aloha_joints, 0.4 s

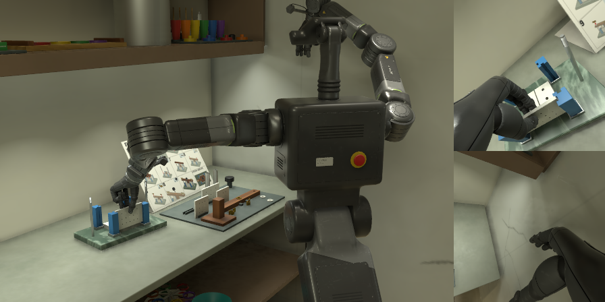R joints 128 14 -85 49 -93 95 -146, 565 -114 1408, 0 0 -100, 100 0 0, 96, tips 15 -12 123, 21 106 124, 4 106 125, -13 107 122, -28 104 102. L joints 82 115 -108 116 43 -41 65, 261 595 917, 2 1 -100, -78 -63 -2, 1, tips 15 -38 124, 23 -53 125, 6 -54 125, -10 -43 56, -22 -42 51. Torso joints 347. Base. Camera -1399 559 1515, 96 -18 -24, -18 -98 -1
[1.430, 2.009, -1.886, 2.024, 0.758, -0.710, 1.138, 0.01, 0.015, -0.038, 0.124, 0.023, -0.053, 0.125, 0.006, -0.054, 0.125, -0.010, -0.043, 0.056, -0.022, -0.042, 0.051, 2.241, 0.252, -1.480, 0.852, -1.620, 1.650, -2.543, 1.00, 0.015, -0.012, 0.123, 0.021, 0.106, 0.124, 0.004, 0.106, 0.125, -0.013, 0.107, 0.122, -0.028, 0.104, 0.102, 0.347, 0.000, 0.000, 0.000]

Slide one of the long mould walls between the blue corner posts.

[1.436, 2.002, -1.909, 2.021, 0.724, -0.705, 1.163, 0.00, 0.017, -0.052, 0.119, 0.021, -0.044, 0.121, 0.006, -0.047, 0.122, -0.011, -0.043, 0.056, -0.021, -0.041, 0.052, 2.241, 0.251, -1.480, 0.851, -1.620, 1.650, -2.543, 1.00, 0.015, -0.012, 0.123, 0.021, 0.106, 0.124, 0.004, 0.106, 0.125, -0.013, 0.107, 0.122, -0.028, 0.104, 0.102, 0.347, 0.000, 0.000, 0.000]
